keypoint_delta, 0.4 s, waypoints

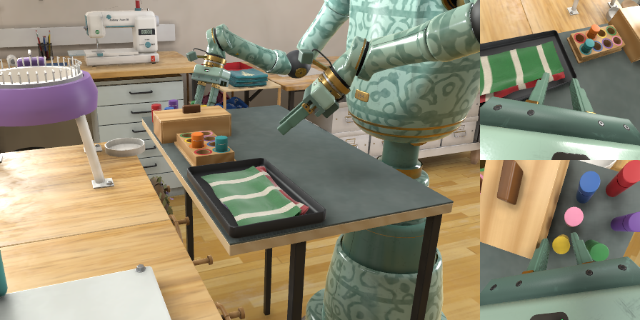R -108 372 1437, -24 93 -29, -77 0 63, 40. L 100 301 1009, -70 70 11, 17 1 98, 39. Base. Camera 427, 0 35 94, 100 -1 0

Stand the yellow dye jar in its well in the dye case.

R501507500499500500499499500 L540502457508501511500501513 B500500500
